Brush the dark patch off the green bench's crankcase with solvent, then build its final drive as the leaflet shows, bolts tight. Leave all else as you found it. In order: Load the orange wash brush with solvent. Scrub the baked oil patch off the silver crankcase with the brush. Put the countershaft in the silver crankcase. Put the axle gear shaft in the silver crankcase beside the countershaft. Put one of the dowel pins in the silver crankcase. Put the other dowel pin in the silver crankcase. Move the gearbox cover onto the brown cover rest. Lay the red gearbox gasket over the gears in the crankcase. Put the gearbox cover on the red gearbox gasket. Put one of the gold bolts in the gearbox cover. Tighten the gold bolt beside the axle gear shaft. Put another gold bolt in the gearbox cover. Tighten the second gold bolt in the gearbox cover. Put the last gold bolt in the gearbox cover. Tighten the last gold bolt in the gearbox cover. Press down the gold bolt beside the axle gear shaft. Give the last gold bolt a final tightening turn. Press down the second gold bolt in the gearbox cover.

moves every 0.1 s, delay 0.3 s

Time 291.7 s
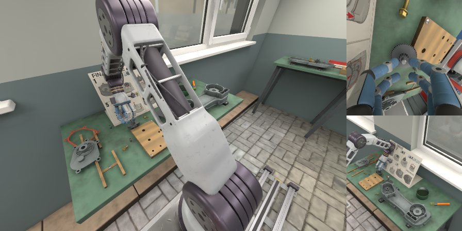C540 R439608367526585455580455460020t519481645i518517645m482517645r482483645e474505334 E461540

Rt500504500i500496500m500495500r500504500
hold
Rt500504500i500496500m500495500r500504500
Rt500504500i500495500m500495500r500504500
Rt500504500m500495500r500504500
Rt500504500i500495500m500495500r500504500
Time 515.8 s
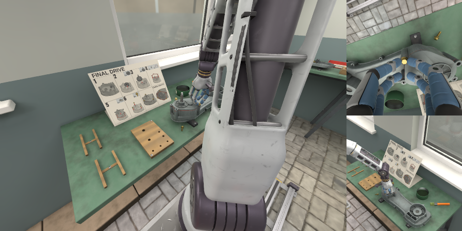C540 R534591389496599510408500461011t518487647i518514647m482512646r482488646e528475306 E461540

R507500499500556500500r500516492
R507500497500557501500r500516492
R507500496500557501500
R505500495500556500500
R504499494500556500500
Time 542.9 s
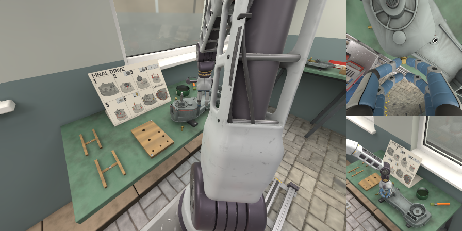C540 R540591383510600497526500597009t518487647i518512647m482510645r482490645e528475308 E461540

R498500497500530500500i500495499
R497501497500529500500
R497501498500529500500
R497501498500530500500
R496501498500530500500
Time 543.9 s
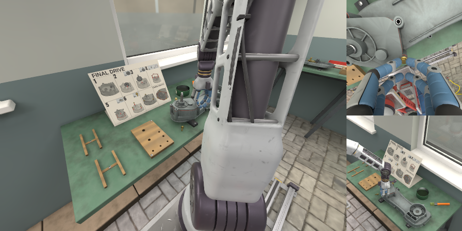C540 R536591380502599490598500520008t518487647i518511647m482509645r482491645e528476309 E461540

R496501501500530500500
R496501502500530500500
R497500502500528500500
R498501501500517500500
R499501501500506500500t500503499i500496499
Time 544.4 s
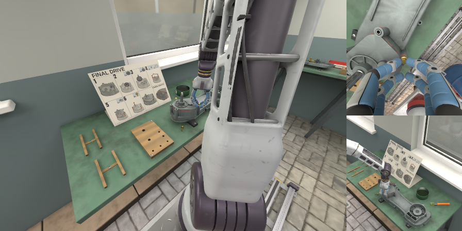C540 R534591381496600491592500460008t518488647i518512647m482509645r482491645e529476309 E461540

Rt500501500i500499500
Rt500499500i500501500
Rm500501500r500499500
Rt500499500i500501500m500502500r500498500
Rt500496500i500504500m500506501r500494501
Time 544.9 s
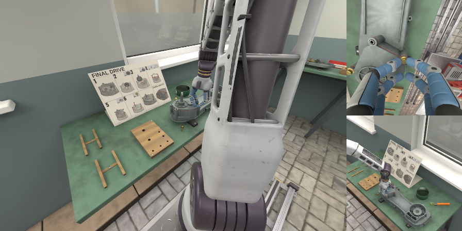C540 R533591381494599492581500441009t518487647i518512647m482509645r482491645e529476309 E461540

Rm500506501r500494501
Rt500496500
hold
hold
hold
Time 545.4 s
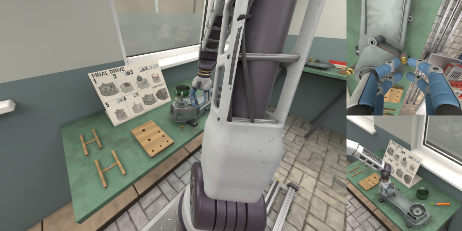C540 R533591381494599492581500442016t518484647i518515647m482513645r482487646e529476309 E461540

Rt501500500
R500499500m500501501r500499501
Rt500501500
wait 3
Rm500501500
hold
hold
R503500498500480500500
R505500497500460500500
R506500498500452500500
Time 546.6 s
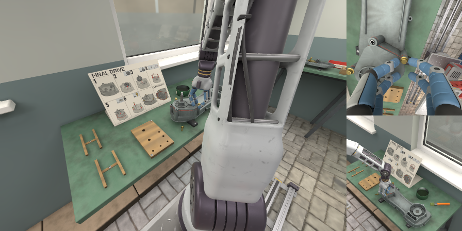C540 R533591381494599492581500442018t518483647i518517647m482517647r482484647e529476309 E461540

R507500500500451500500
R507500501500451499500
R506500501500452499500
R506500502500452500500
R506500504500451500500
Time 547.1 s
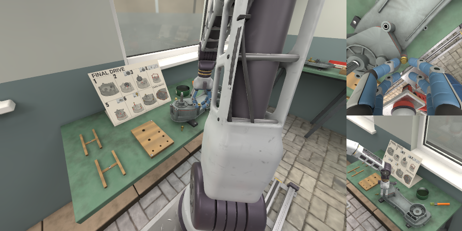C540 R536591380500600490600500503018t518483647i518517647m482517647r482484647e528476309 E461540

R505500505500451500500
R503500505500452500500
R502500506500452499500
R502501506500455499500t500503500i500497500m500498500r500502500
R501501504500471500500t500506500i500494500m500494500r500506500
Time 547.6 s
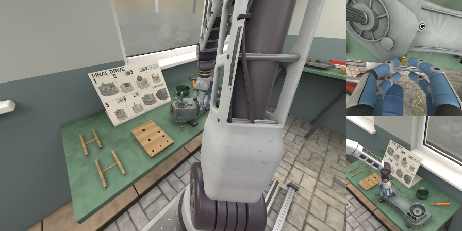C540 R539591382508600494559500581018t518483647i518517647m482517647r482484647e528475308 E461540

hold
Rt500504500i500495500m500494500r500505500
Rt500503498i500495498m500496498r500504498
Rt500504498i500495497
R500500500500502500500t500506498i500493497m500496498r500505498
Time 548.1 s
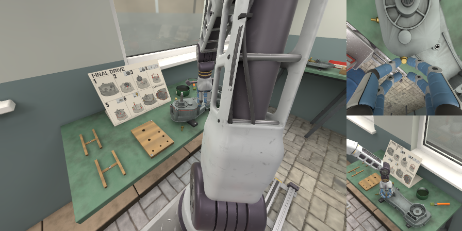C540 R540591384510600500502500600010t518487647i518513647m482513647r482488647e528475308 E461540

R500500498500513500500
R499499497500526500500
R499499496500532500500t500506498i500493498
R498500496500532500500
R498500496500532500500
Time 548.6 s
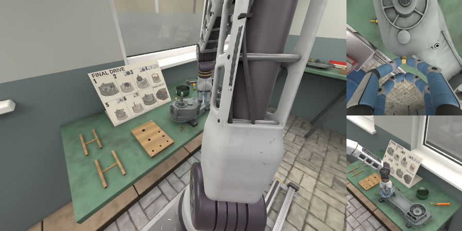C540 R540591384510600499515500599008t518488647i518512647m482508645r482493645e528475308 E461540

R497500496500532500500
R497501497500532500500
R497501497500532500500t500503499i500496499m500500501r500499500
R497501497500533501500
R496501498500533501500i500496499
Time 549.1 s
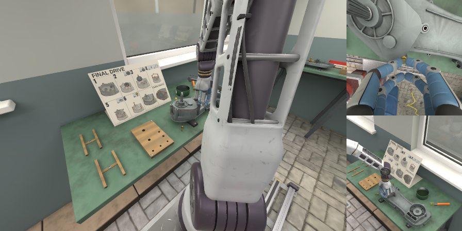C540 R539591382508599493568500573004t518490647i518510646m482508645r482494645e528475309 E461540

R496501499500532500500t500503499i500496499m500501500
R496502499500532500500i500497499r500499501
R496502499500532500500
R496501500500532500500t501503499m500501500
R496501501500532500500r500499500
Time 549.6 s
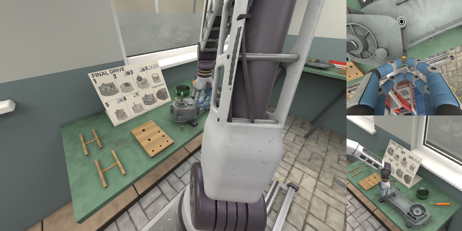C540 R536591380503600491596500527007t518488647i518511647m482508646r482493645e528476309 E461540

R496502501500533500500
R496502502500533501500
R497501502500530501500t500504499r500501500
R498501502500519500500t500504498i500494498m500498499r500502499
Ri500496498
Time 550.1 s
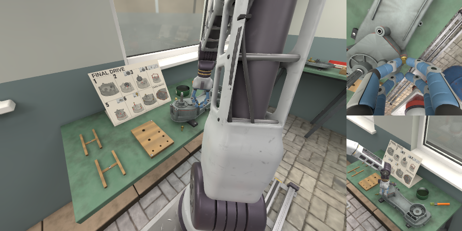C540 R534591380497600491594500467008t518488647i518512647m482509646r482491646e528476309 E461540

Rt500501500i500499500m500499500r500499500
Rt500499500i500501500m500501500
R501501500m500502500
Rt500499500i500501500m500503501r500498501
Rt500499500i500501500m500503501r500497501
Rt500497500i500503500m500504500r500496500
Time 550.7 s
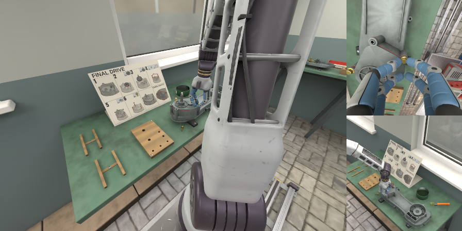C540 R533591381495600492581500442010t518487647i518513647m482509645r482491646e529476309 E461540

Rt500495500i500504500m500505500r500494500
Rt500497499m500505500r500495500
Rr500496501
Ri500501499
Ri500500499
Rr500499500
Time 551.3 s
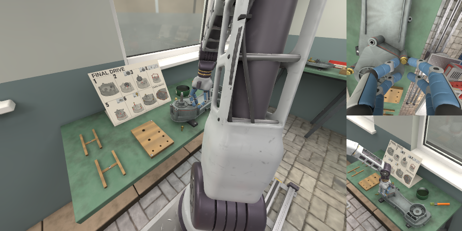C540 R533591381495600492581500442019t518482647i518517647m482515646r482485646e529476309 E461540

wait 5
R502499499500480500500
R505499498499459500500
R506500498499451500500
R507500499500451500500
R507500500500451500500
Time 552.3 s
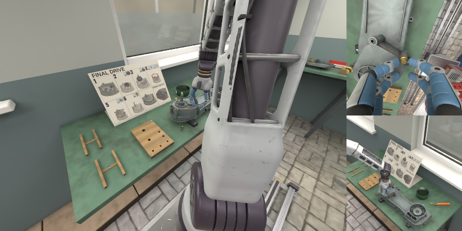C540 R533591381495600492587500451018t518483646i518517646m482516646r482483647e529476309 E461540

R507500502500451500500
R506500503500451500500
R505500504500451499500
R504500505500451499500
R503500505500451500500
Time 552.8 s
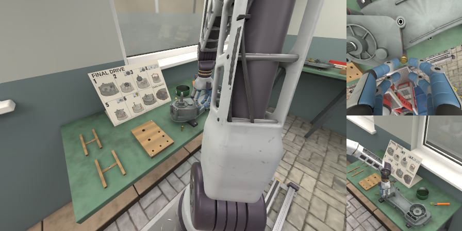C540 R537591381504600491592500539018t518483646i518517646m482516646r482483647e528476309 E461540

R503500506500451500500
R502501506500455500500t500501500i500499500m500499500r500502500
R501501504500472500500t500505500i500496500m500496500r500505500
R500500501500489500500r500505500
Rt500505500i500495500m500496500r500505500
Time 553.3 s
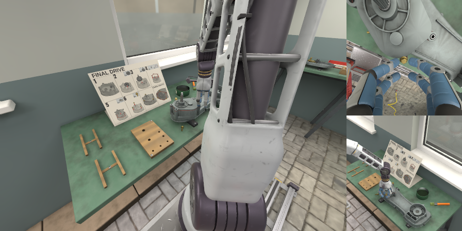C540 R540591384510600498525500597018t518483646i518517646m482516646r482483647e528475308 E461540

Rt500502500i500498500m500499500r500501500
Rt500503499i500496498m500497499r500505498
R500500500500503500500
R500500499500514500500t500504498i500495498m500496498r500505498
R499500497500526500500i500496499m500497499
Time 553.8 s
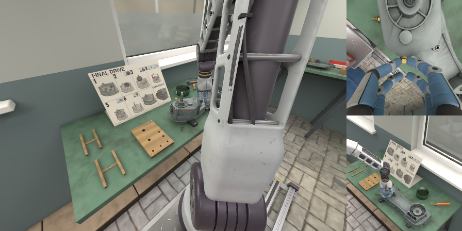C540 R540591384510600500499500600010t518487647i518513647m482512646r482488647e528475308 E461540

R499500496500532500500
R498500496500533500500
R498501496500533500500
R498501496500532500500
R497501497500532500500
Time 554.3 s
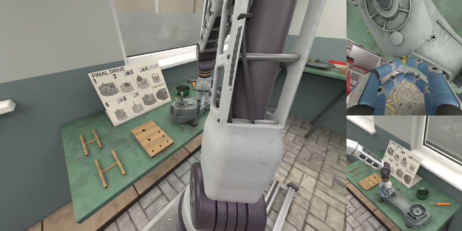C540 R540591383509600496537500593008t518487646i518512646m482509645r482493645e528475308 E461540

R497501497500533500500
R496501497500533500500
R496501498500533500500
R496501498500532500500
R496501498500532500500
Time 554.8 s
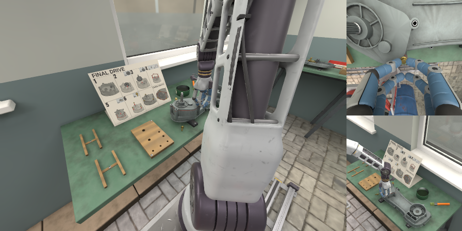C540 R538591381506600492583500555009t518487646i518512646m482509645r482493645e528476309 E461540

R496501499500533500500
R496501500500533501500
R496501501500533501500
R496501501500532500500
R496501502500532500500
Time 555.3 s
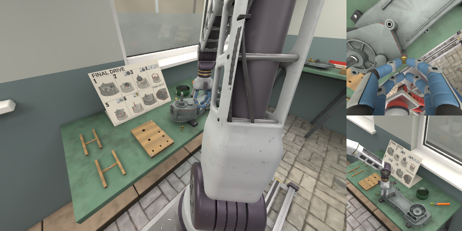C540 R535591380499600490600500491008t518488646i518512646m482509645r482493645e528476309 E461540

R497501502500531500500
R498501501500519500500
R499501500500507500500t500502499i500497499
Rt500501500i500499500
Rt500499500i500501500m500501500r500499500
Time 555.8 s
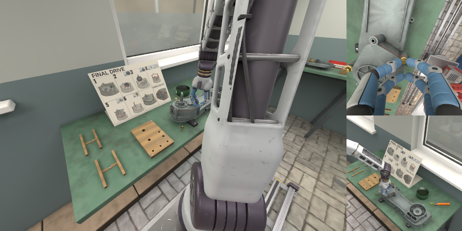C540 R533591381495600492582500442008t518488646i518512646m482509645r482493645e529476309 E461540

hold
Rt500499500i500501500m500502500r500498500
Rt500499500i500501500m500502500r500498500
Rt500497500i500503500m500503500r500497500
Rt500497500i500503500
Ri500502500m500502500r500498500
Rm500503501r500495501
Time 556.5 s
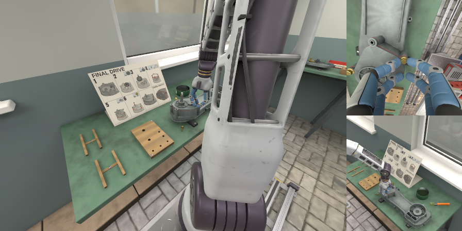C540 R533591381494600492581500441013t518486646i518514646m482511645r482491645e529476309 E461540

Rm500504501r500494501
Ri500501500r500495501
R500499500m500503501r500497501
Rr500498501
hold
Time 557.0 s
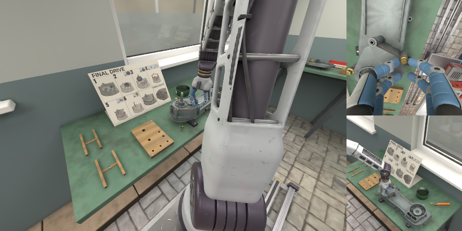C540 R533591381494600492581500441017t518484646i518516646m482515645r482486645e529476309 E461540

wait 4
R502500499499482500500
R504500498499464500500
R506501498500457500500
R506500498500459500500t500501500i500499500m500499500r500501500
R504500499500474500500t500504500i500496500m500496500r500505500
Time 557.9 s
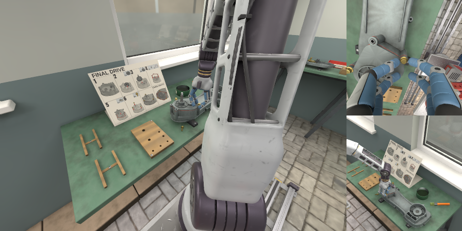C540 R534591381496599491590500457018t518484646i518517646m482517646r482483646e529476309 E461540

R501500500
Rt500504500i500496500m500496500r500505500
Rt500499500i500496500m500496500r500504500
Rt500502499i500497499m500497499r500504498
Rt501505498i500493497m500494497r500507497
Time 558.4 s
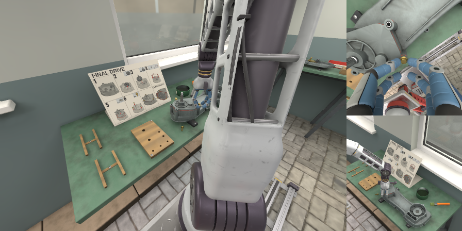C540 R536591380500600490600500503011t518487646i518514646m482513646r482487647e528476309 E461540

hold
R500500500500502500500t500506498m500495498r500505498
R498500500500512500500
R497500501500523500500
R496501501500528500500
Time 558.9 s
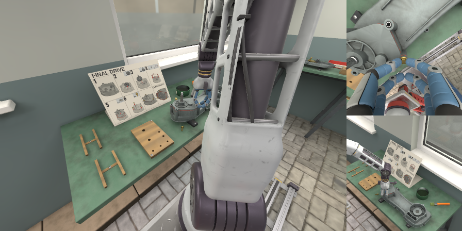C540 R536591380500600490600500502007t519488646i518511645m482508644r482494644e528476309 E461540

R496501501500529500500
R497501501500529500500
R497502501500527500500
R498502501500517500500
R499502500i500496499r500502499
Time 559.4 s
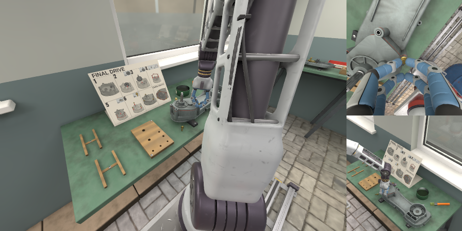C540 R534591381497600491593500464006t518489646i518510645m482507644r482494644e529476309 E461540

Rt501500500i500499500m500501500r500499500
Rt500495501i500504501m500506501r500493501
Rt500493502i500507502m500509502r500490502
Rt500493502i500508502m500508502r500491502
Rt500494501i500507502
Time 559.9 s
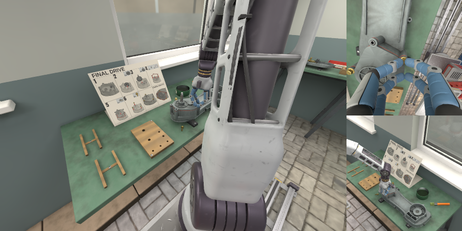C540 R533591381495600493581500442003t518491645i518509644m482508644r482493644e529475309 E461540

Rt500498500i500503501
hold
hold
R500499500
Ri500499500
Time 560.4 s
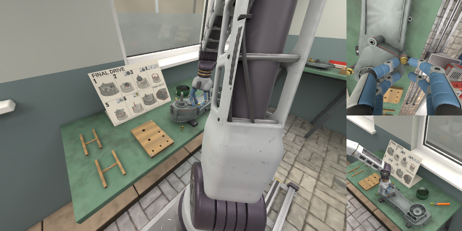C540 R533591381495600492581500442019t518482646i518518647m482516646r482484646e529476309 E461540

hold
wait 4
R502500499500482500500
R504500498499464500500
R505500498499457500500
R505501499500460500500t500501500i500498500m500499500r500501500
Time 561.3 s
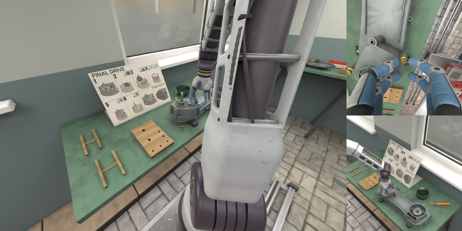C540 R533591381495600492583500444018t518482646i518517647m482516646r482484646e529476309 E461540

R504501499500475500500t500505500i500495500m500496500r500504500
R502500500500491500500i500495500
R501500500500498500500t500505500i500495500m500496500r500504500
R500500500t500501500i500498499m500499500r500501500
Rt500505498i500493497m500494498r500506498
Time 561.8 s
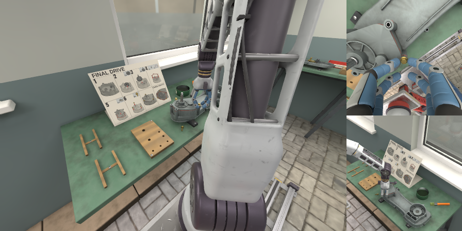C540 R536591380500599490600500503013t518485646i518514647m482515646r482485646e528476309 E461540

Rt500509496i500487494m500488495r500512495
Rt500511495i500484493m500486493r500514493
R500500500500502500500m500490495
R498500500500512500500t500511495i500484493m500490496r500510496
R497500500500522500500
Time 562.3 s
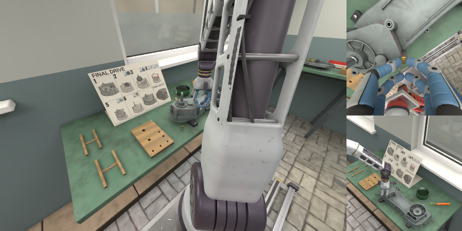C540 R536591380500600490600500503007t518488646i518511646m482506644r482494644e528476309 E461540

R496500501500527500500
R496501501500529500500t501506498i500492497m500496498r500504498
R496503501500529500500m500497499
R496503501500526501500i500492497m500495498r500505498
R497503501500516501500t500504499i500490496m500493497r500507497
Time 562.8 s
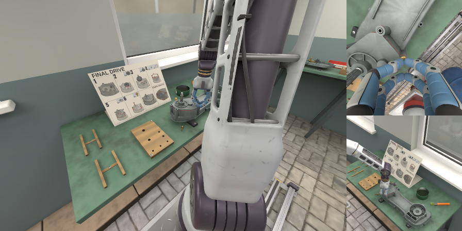C540 R534591381497600491596500471000t518493644i518508645m482506644r482494644e528476309 E461540

R498503501499506500500
R499503500t500501500i500494498m500497499r500503499
Rt500495501i500502500m500505501r500495501
Rt500491502i500508501m500510502r500490502
Rt501490503i500510502m500510502r500490502
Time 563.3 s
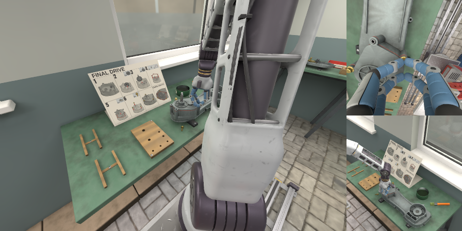C540 R533590381495600492583500444000t518493644i518508645m482506644r482494644e529476309 E461540

Rt501489503i500510502
hold
Rt500499500i500501500
hold
Rt500502500
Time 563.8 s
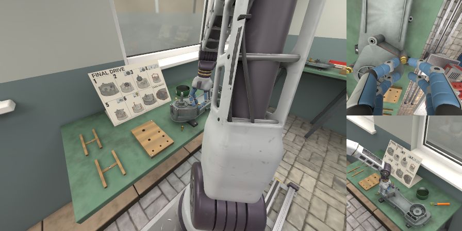C540 R533591381495600492583500444019t519482647i518517647m482516646r482484646e529476309 E461540

Ri500499500
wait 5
R500487500500499500500
R499477499501495500500t500499500i500501500m500502500r500498500
R496480496501485501500t500496500i500504500m500504500r500496500
R494490494501474502500m500504500r500496500
R492496493502467502500
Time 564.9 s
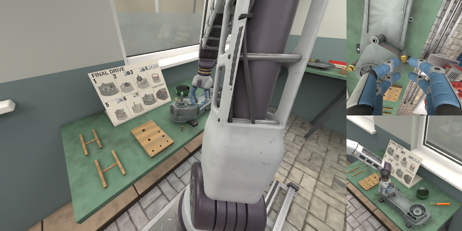C540 R533588384495600492583500445018t519483647i518517647m482517646r482483646e529475311 E461540

R492499492503464502500
R491500493503462502500
R491500492502462502500
R491500492502463502500
R492500492502463502500
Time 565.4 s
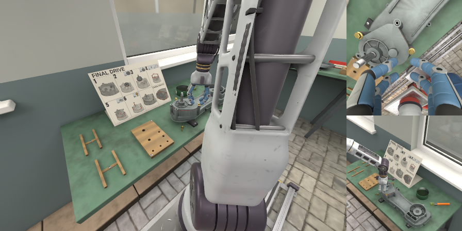C540 R529584377496600494600505503026t519479647i518521647m482521647r482479646e527473301 E461540

R492500492502462501500
R492500493502462501500
R491500492502462502500
R491500492502463502500
R491500492502463501500
